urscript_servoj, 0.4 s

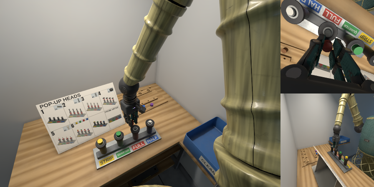R joints 151 8 14 132 -33 -25 23, 543 -150 181, 0 0 -100, -29 96 0, 22. Torso joints 651. Base. Camera 130 -32 712, 72 -30 -63, -38 -93 0
servoj([2.6361, 0.1342, 0.2466, 2.2962, -0.5753, -0.4371, 0.3972])
rq_move(206)
set_torso([0.651])
set_base([0.000, 0.000, 0.0000])

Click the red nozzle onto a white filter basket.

servoj([2.6552, 0.1329, 0.2209, 2.3462, -0.5863, -0.3994, 0.3970])
rq_move(227)
set_base([0.000, 0.000, -0.0001])
